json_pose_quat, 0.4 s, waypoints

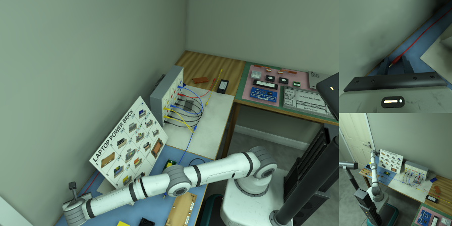R 772 381 16, 52 -47 -71, -67 -74 0, 36. Base. Camera 225 673 965, 27 -68 -68, -94 -35 -1
{"arm": {"position": [0.772, 0.381, 0.016], "rotation": [0.134, 0.864, -0.333, 0.353], "gripper": 0.036}, "base": [0.000, 0.000, 0.000]}

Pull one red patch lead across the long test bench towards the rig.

{"arm": {"position": [0.773, 0.381, 0.014], "rotation": [0.133, 0.864, -0.333, 0.353], "gripper": 0.000}}
